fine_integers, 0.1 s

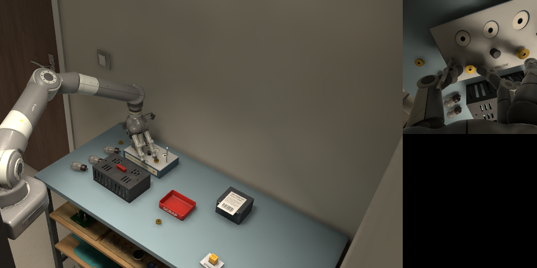R 719 -114 77, -4 -5 -100, -55 -84 6, 29, tips 0 -27 175, 30 118 162, 0 25 178, -30 118 163. Base. Camera -629 -861 1272, 77 25 -58, 37 -93 9
71879,-11450,7707,29529,-8793,-302,2943,0,-2726,17530,3035,11791,16215,0,2547,17758,-3034,11801,16259,0,0,0

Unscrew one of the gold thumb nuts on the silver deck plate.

71871,-11552,7614,29543,-8664,-303,2881,0,-2629,17633,3034,12118,15981,0,2403,17805,-3034,12174,15939,2,0,-2
